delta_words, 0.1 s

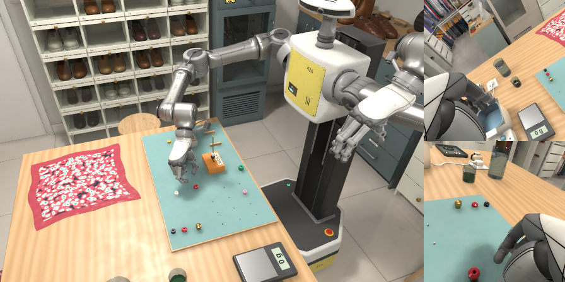R -82 845 849, 29 94 -18, -55 1 -84, 17, tips 16 27 122, 18 74 124, 7 47 80, -11 43 71. L 329 473 583, 0 100 0, 92 0 40, 104, tips 9 10 133, 25 -112 135, 6 -113 135, -11 -113 131. Base. Camera 888, 0 62 78, 100 1 0

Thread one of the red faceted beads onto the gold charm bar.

R right 1 down 2 near 4 tipnear 1 ccw 1 open 1t500500500i500500500m500500500r500500499 L right 0 tipaway 0 B500500500
